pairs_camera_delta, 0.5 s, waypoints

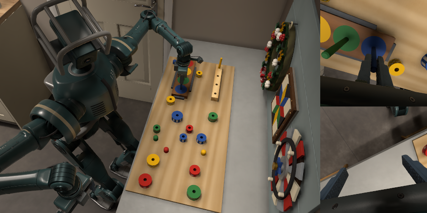R -260 321 873, 0 63 78, 47 -68 56, 110. L 116 -142 1421, 0 63 78, -12 77 -62, 12. Base. Camera 1121, 0 -63 -78

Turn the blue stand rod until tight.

R: position x=+0 y=+0 z=+0 | L: position x=+0 y=+2 z=+2 rotation rx=-0.2 ry=+22.8 rz=+28.8 grip=-12 | base forward=+0 left=+0 turn_left=+0.0
